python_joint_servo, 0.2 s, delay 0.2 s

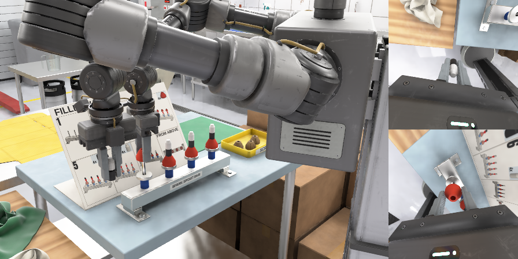R joints 105 -10 -111 86 -67 16 138, 481 57 160, 1 0 -100, 75 -66 0, 39. L joints 115 40 -115 124 -73 11 140, 445 269 213, 1 0 -100, -54 -84 0, 17. Torso joints 807. Base. Camera -2 928 615, 34 -87 -36, -93 -36 0
right.servo_j([1.829, -0.179, -1.942, 1.495, -1.172, 0.278, 2.407])
right.gripper.move(0.039)
left.servo_j([2.015, 0.694, -2.002, 2.172, -1.267, 0.197, 2.438])
left.gripper.move(0.017)
torso.move(0.807)
base.move(0.000, 0.000, 0.000)

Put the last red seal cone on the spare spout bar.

right.servo_j([1.826, -0.185, -1.945, 1.485, -1.172, 0.281, 2.402])
right.gripper.move(0.025)
left.servo_j([2.016, 0.693, -2.002, 2.173, -1.268, 0.197, 2.440])
left.gripper.move(0.008)
